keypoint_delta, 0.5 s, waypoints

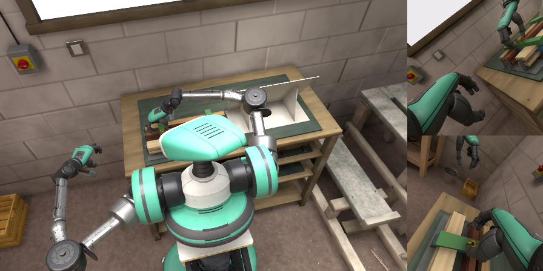R -253 1011 905, 0 100 0, -100 0 -1, 42, tips 15 18 124, 24 75 125, 6 75 125, -10 40 66, -22 39 59. L -509 1003 745, 6 91 41, -12 41 -90, 42, tips 15 -18 125, 24 -76 125, 6 -75 125, -10 -41 66, -22 -39 59. Base. Camera 1141, -3 76 65, 100 4 0

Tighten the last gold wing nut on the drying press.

R467500504497500498506500500t500500500i500500500m500500500r500500500l500500499 L500500500501498504500502496t500500499i500500501r500500500l500500500 B500500500
